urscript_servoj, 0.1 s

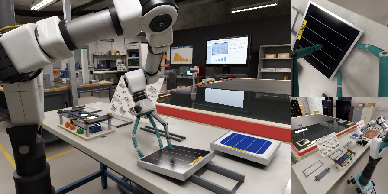R joints 113 20 -128 108 -93 77 148, 465 -133 33, 19 -38 -90, -40 81 -43, 115, tips 0 -64 199, 55 32 200, -56 32 200. Torso joints 378. Base. Camera 181 -804 374, 33 93 -18, 94 -34 -2
servoj([1.9712, 0.3455, -2.2324, 1.8926, -1.6299, 1.3447, 2.5815])
rq_move(87)
set_thumb([0.000, -0.064, 0.199])
set_index([0.055, 0.032, 0.200])
set_middle([-0.056, 0.032, 0.200])
set_torso([0.378])
set_base([0.000, 0.000, 0.0000])

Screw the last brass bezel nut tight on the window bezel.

servoj([1.9418, 0.3776, -2.2062, 1.8905, -1.6620, 1.3712, 2.5679])
rq_move(86)
